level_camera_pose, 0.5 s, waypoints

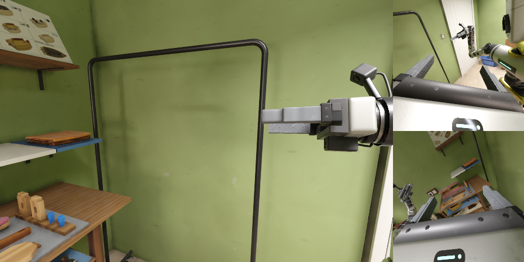R 138 37 316, -89 7 45, 45 27 85, 110. L -284 6 109, 92 7 38, 31 44 -84, 110. Base. Head -33 9. Camera 1299, 0 16 99, 100 0 0
R534509329411507545545527585110 L429502277592507538531544416110 B500500500 E500500

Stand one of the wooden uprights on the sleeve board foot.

R534509329411507544545527585110 L429502278592507538531544416110 B629491413
